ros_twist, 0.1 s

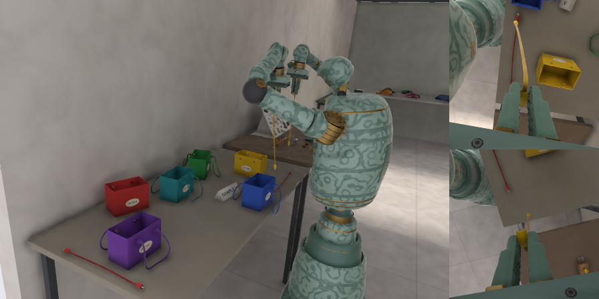R 369 -274 433, 1 15 -99, 100 -4 0, 11. L 338 104 433, -1 -15 -99, 100 -4 0, 11. Base. Camera -164 1529 688, 44 -84 -31, -88 -48 6

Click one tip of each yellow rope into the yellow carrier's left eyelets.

right_twist: {linear: {x: 0.000, y: 0.000, z: 0.000}, angular: {x: 0.00, y: 0.00, z: 0.00}}
right_gripper: {position: 0.000}
left_twist: {linear: {x: 0.000, y: 0.000, z: 0.000}, angular: {x: 0.00, y: 0.00, z: 0.00}}
left_gripper: {position: 0.000}
cmd_vel: {linear: {x: 0.000, y: 0.000}, angular: {z: 0.00}}
